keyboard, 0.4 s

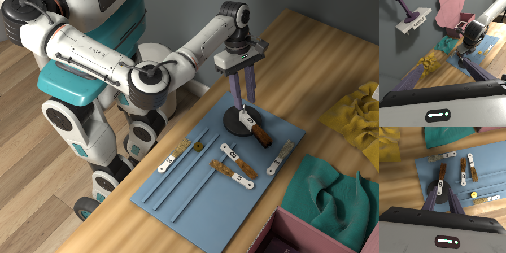R 151 920 805, 17 95 -25, -83 0 -55, 34. L 208 654 1032, 32 60 -74, -95 21 -24, 128. Camera 1041, 0 79 61, 100 0 0

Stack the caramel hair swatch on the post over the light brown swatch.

R> a39 f31 s68 q5
